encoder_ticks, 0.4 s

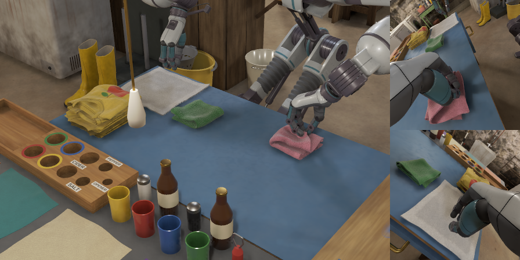R joints 119 41 -82 133 54 -83 71, 608 4 881, 1 0 -100, 94 35 1, 10, tips 21 43 153, 29 74 154, 6 73 154. L joints 61 106 -44 105 139 -59 -81, 516 572 832, -1 1 -100, -38 92 1, 0, tips 23 -51 151, 30 -72 154, 5 -69 152. Torso joints 290. Base. Camera 1669 1528 1805, -50 -67 -55, -79 62 -3
3406,2512,1110,3556,2658,1104,2856,10,21,43,153,29,74,154,6,73,154,2740,3249,1551,3238,3625,1381,1125,0,23,-51,151,30,-72,154,5,-69,152,290,0,0,2048

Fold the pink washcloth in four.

3406,2512,1110,3556,2658,1103,2856,10,22,43,153,29,74,154,6,73,154,2746,3256,1559,3237,3629,1366,1132,0,24,-71,143,30,-54,147,7,-63,151,290,0,0,2048
